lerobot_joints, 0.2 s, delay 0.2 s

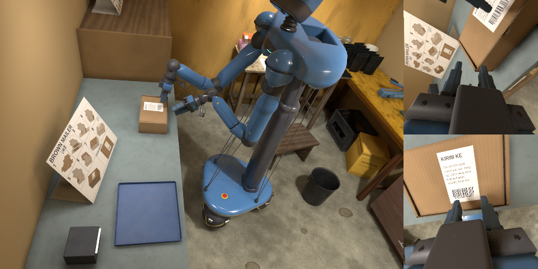R joints -20 31 94 0 -113 13, 594 -34 938, 19 6 -98, 11 -99 -4, 39. L joints -37 -4 124 -43 -77 -34, 509 79 948, 84 20 -51, -43 -33 -84, 35. Torso joints 636. Base. Camera 493 1324 1983, -9 -72 -69, -99 -2 16
{"right_j1.pos": -19.6, "right_j2.pos": 30.9, "right_j3.pos": 93.5, "right_j4.pos": -0.5, "right_j5.pos": -112.9, "right_j6.pos": 13.4, "right_grip.pos": 41, "left_j1.pos": -37.1, "left_j2.pos": -4.3, "left_j3.pos": 124.2, "left_j4.pos": -43.1, "left_j5.pos": -77.5, "left_j6.pos": -34.0, "left_grip.pos": 37, "t1.pos": 636.4, "forward.pos": 0.0, "left.pos": 0.0, "turn_left.pos": 0.0}

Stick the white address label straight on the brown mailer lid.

{"right_j1.pos": -11.7, "right_j2.pos": 18.4, "right_j3.pos": 116.7, "right_j4.pos": -1.1, "right_j5.pos": -113.1, "right_j6.pos": 5.0, "right_grip.pos": 73, "left_j1.pos": -29.3, "left_j2.pos": 4.1, "left_j3.pos": 127.5, "left_j4.pos": -31.8, "left_j5.pos": -102.3, "left_j6.pos": -17.4, "left_grip.pos": 55, "t1.pos": 636.5, "forward.pos": -0.1, "left.pos": -0.2, "turn_left.pos": 0.0}
